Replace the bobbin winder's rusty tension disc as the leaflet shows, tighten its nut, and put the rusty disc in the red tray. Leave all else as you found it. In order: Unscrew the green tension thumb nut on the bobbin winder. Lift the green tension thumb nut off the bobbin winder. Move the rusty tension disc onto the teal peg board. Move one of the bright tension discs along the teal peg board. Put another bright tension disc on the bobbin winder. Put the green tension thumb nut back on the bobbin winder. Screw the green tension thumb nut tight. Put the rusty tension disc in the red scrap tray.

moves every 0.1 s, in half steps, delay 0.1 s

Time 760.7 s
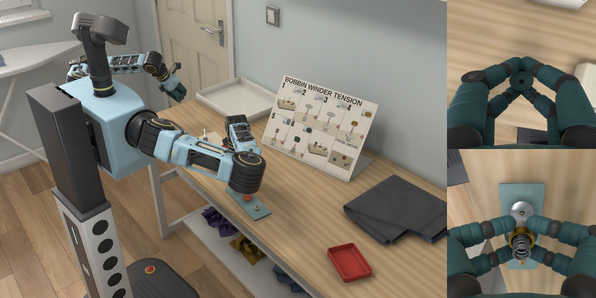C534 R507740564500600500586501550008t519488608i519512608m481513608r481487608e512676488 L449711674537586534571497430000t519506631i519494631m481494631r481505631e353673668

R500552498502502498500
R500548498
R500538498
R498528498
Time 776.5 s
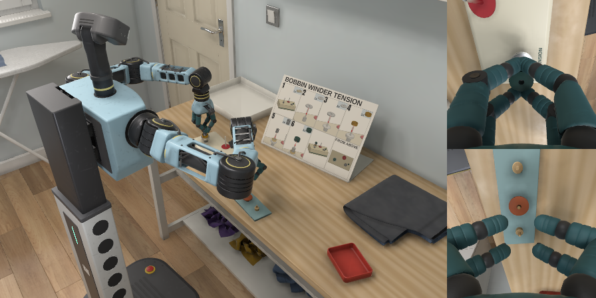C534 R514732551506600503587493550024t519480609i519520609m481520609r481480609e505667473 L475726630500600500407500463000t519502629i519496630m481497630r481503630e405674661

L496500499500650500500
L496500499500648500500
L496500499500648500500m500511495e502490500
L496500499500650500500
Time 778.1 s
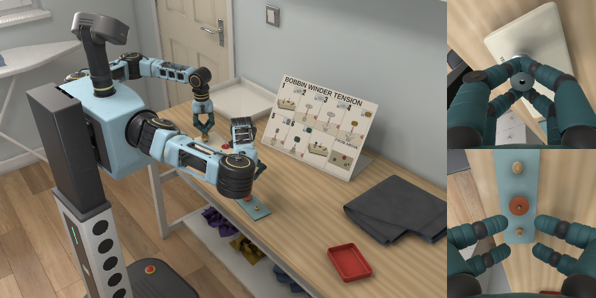C534 R514732551506600503587493550024t519480609i519520609m481520609r481480609e505667473 L475726630500600499600500497000t520502629i519496630m481498630r481505631e405669662

hold
hold
hold
hold
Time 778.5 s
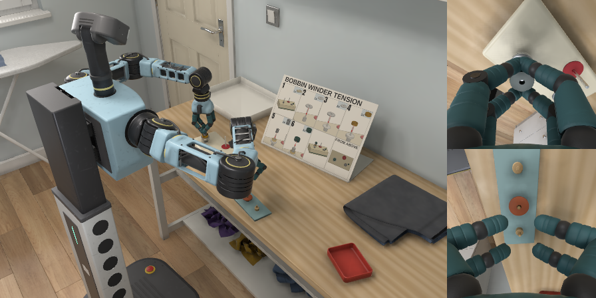C534 R514732551506600503587493550024t519480609i519520609m481520609r481480609e505667473 L475726630499600499596500473000t520502629i519496630m481497630r481504631e405669661

L498500500500498500500t499496498i500509495m500509495r500489494
L498500500500488500500t499501499i500503498m500502498r500496497
L498500500500446500500t499507502i500495501m500494501r500504500
L496500499500402500500t499508502i500493501m500492501r500507501
L496500499502368500500t499508502i500492502m500491502r500509502e500500500
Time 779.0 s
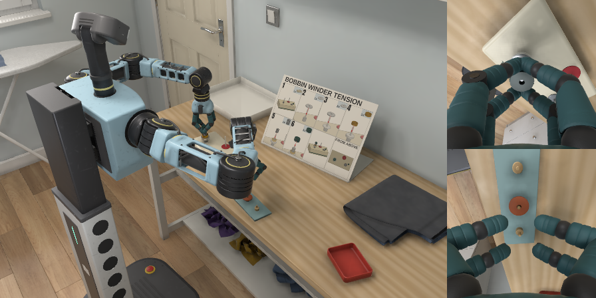C534 R514732551506600503587493550024t519480609i519520609m481520609r481480609e505667473 L475726630499600499600501491000t519506630i519496630m481495630r481504630e405669661

L498500500502356500500t499506501i500491502m500492502r500509502
L498498500502352500500t499505501i500492502r500508502
L498498502500350500500i500497500m500499500r500506501
L498498500500350500500t500499500i500501500m500501500r500501500e502504498
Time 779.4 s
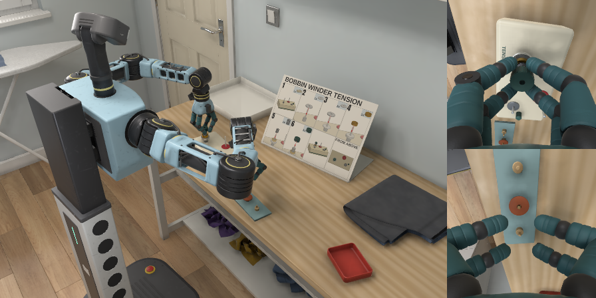C534 R514732551506600503587493550024t519480609i519520609m481520609r481480609e505667473 L475726630500600500573500568010t518513631i519487632m481487632r481513631e405670661

L498500500500352500500r500498500
L498500500500352500500
L498498500500352500500r500497500
L498498502500350500500e502504498
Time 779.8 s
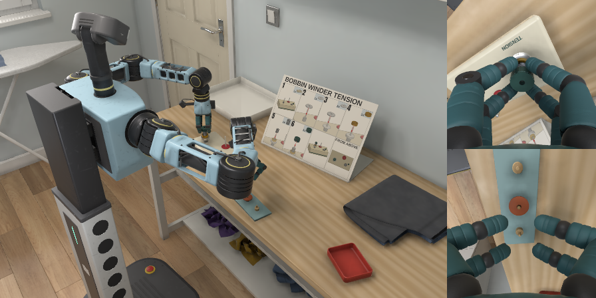C534 R514732551506600503587493550024t519480609i519520609m481520609r481480609e505667473 L475726630500600500493500600007t518512631i519488631m481488631r481512632e405671661

L498498502500350500500
L498500500500352500500t500499500
L496500499500352500500
L496498499500352500500e500510498
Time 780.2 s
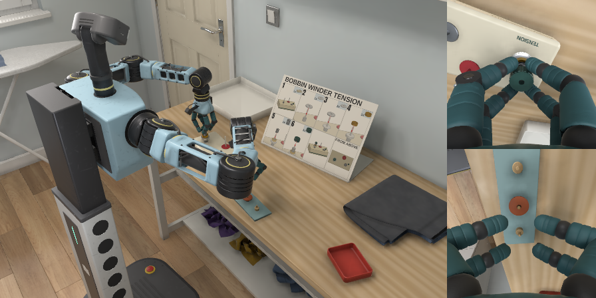C534 R514732551506600503587493550024t519480609i519520609m481520609r481480609e505667473 L475726630500600500418500557007t518511631i519489631m481488631r481511631e405672661

L496498501500350500500
L498498502500350500500e498506500
L498500500500352500500
L498500500500352500500
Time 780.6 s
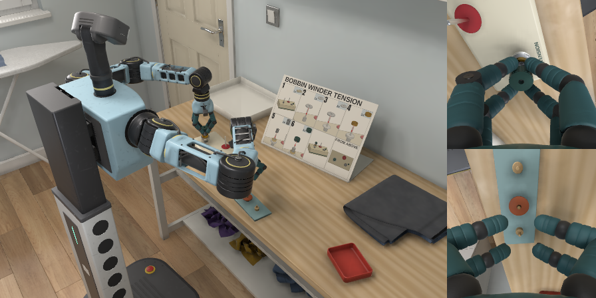C534 R514732551506600503587493550024t519480609i519520609m481520609r481480609e505667473 L475726630499600500404499472006t518511631i519489631m481488631r481511631e405674661

L498500500500352500500e500510498
L498498500500350500500
L498498500500350500500
L496498499502352500500e500508498
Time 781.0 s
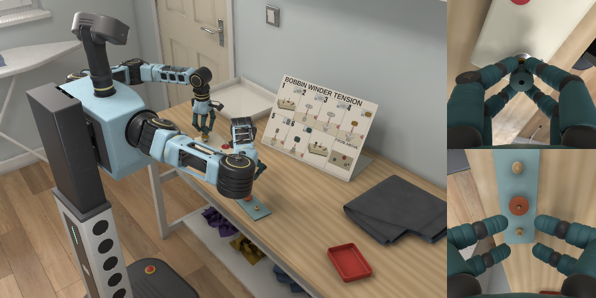C534 R514732551506600503587493550024t519480609i519520609m481520609r481480609e505667473 L476726630499600499461499408006t518511631i519489631m481488631r481511631e405675661

L496500499502352500500
L498498500502352500500
L498498500500360500500
L498500502500400500500e500506498
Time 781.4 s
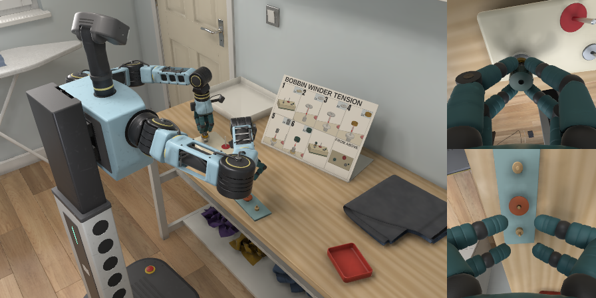C534 R514732551506600503587493550024t519480609i519520609m481520609r481480609e505667473 L476726630500600500546500411006t518511631i519489631m481488631r481511631e405677660

L496500499
L496500499500482500500
hold
L498498500
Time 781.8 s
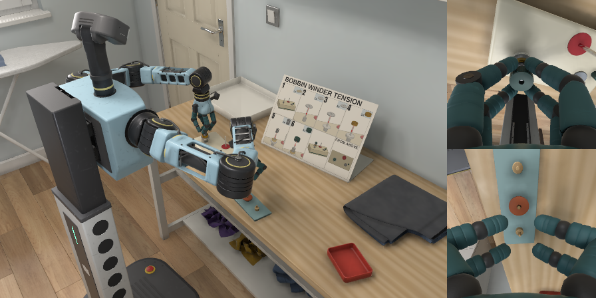C534 R514732551506600503587493550024t519480609i519520609m481520609r481480609e505667473 L475726630500600499573500432006t518511631i519489631m481488631r481511631e405678660

hold
Lt500494500i500506500m500506500r500494500
L498500500500504500500
L498500500500530500500t500494500m500506500r500494500
L496500499500576498500t500496498i500505498m500505498r500495498
